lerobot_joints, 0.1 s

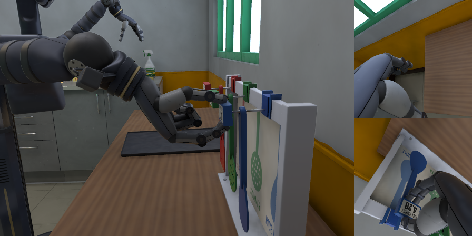R joints 88 119 -86 74 -62 43 -29, 306 -850 273, 90 -44 4, 7 5 -100, 28, tips 15 22 124, 24 64 126, 6 65 125, -10 42 56, -22 42 51. L joints 120 57 -77 95 86 -97 37, 527 307 438, 0 0 -100, -100 0 0, 96, tips 15 12 123, 21 -106 124, 4 -106 125, -13 -107 122, -28 -104 102. Torso joints 649. Base. Camera 60 -1209 377, 42 88 -24, 90 -44 -3
{"right_j1.pos": 88.4, "right_j2.pos": 119.2, "right_j3.pos": -85.8, "right_j4.pos": 73.8, "right_j5.pos": -62.2, "right_j6.pos": 42.9, "right_j7.pos": -29.1, "right_grip.pos": 29, "right_thumb_x.pos": 14.7, "right_thumb_y.pos": 21.5, "right_thumb_z.pos": 124.4, "right_index_x.pos": 24.1, "right_index_y.pos": 63.6, "right_index_z.pos": 125.8, "right_middle_x.pos": 6.1, "right_middle_y.pos": 65.0, "right_middle_z.pos": 125.2, "right_ring_x.pos": -10.1, "right_ring_y.pos": 42.2, "right_ring_z.pos": 56.1, "right_little_x.pos": -21.8, "right_little_y.pos": 41.6, "right_little_z.pos": 51.3, "left_j1.pos": 119.6, "left_j2.pos": 57.1, "left_j3.pos": -77.2, "left_j4.pos": 94.6, "left_j5.pos": 86.5, "left_j6.pos": -96.9, "left_j7.pos": 36.9, "left_grip.pos": 100, "left_thumb_x.pos": 15.1, "left_thumb_y.pos": 12.0, "left_thumb_z.pos": 123.1, "left_index_x.pos": 21.1, "left_index_y.pos": -105.7, "left_index_z.pos": 124.2, "left_middle_x.pos": 4.0, "left_middle_y.pos": -106.2, "left_middle_z.pos": 125.3, "left_ring_x.pos": -12.5, "left_ring_y.pos": -106.9, "left_ring_z.pos": 121.5, "left_little_x.pos": -28.1, "left_little_y.pos": -104.4, "left_little_z.pos": 102.2, "t1.pos": 648.6, "forward.pos": 0.0, "left.pos": 0.0, "turn_left.pos": 0.0}

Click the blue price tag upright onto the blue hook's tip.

{"right_j1.pos": 88.4, "right_j2.pos": 118.8, "right_j3.pos": -85.8, "right_j4.pos": 73.4, "right_j5.pos": -62.1, "right_j6.pos": 42.9, "right_j7.pos": -29.2, "right_grip.pos": 32, "right_thumb_x.pos": 14.7, "right_thumb_y.pos": 19.5, "right_thumb_z.pos": 124.4, "right_index_x.pos": 24.1, "right_index_y.pos": 66.6, "right_index_z.pos": 125.8, "right_middle_x.pos": 6.1, "right_middle_y.pos": 67.0, "right_middle_z.pos": 125.2, "right_ring_x.pos": -10.5, "right_ring_y.pos": 41.7, "right_ring_z.pos": 56.6, "right_little_x.pos": -21.2, "right_little_y.pos": 40.7, "right_little_z.pos": 52.0, "left_j1.pos": 119.5, "left_j2.pos": 57.0, "left_j3.pos": -77.2, "left_j4.pos": 94.5, "left_j5.pos": 86.5, "left_j6.pos": -96.8, "left_j7.pos": 36.9, "left_grip.pos": 100, "left_thumb_x.pos": 15.1, "left_thumb_y.pos": 12.0, "left_thumb_z.pos": 123.1, "left_index_x.pos": 21.1, "left_index_y.pos": -105.7, "left_index_z.pos": 124.2, "left_middle_x.pos": 4.0, "left_middle_y.pos": -106.2, "left_middle_z.pos": 125.3, "left_ring_x.pos": -12.5, "left_ring_y.pos": -106.9, "left_ring_z.pos": 121.5, "left_little_x.pos": -28.1, "left_little_y.pos": -104.4, "left_little_z.pos": 102.2, "t1.pos": 648.7, "forward.pos": 0.0, "left.pos": 0.0, "turn_left.pos": 0.0}
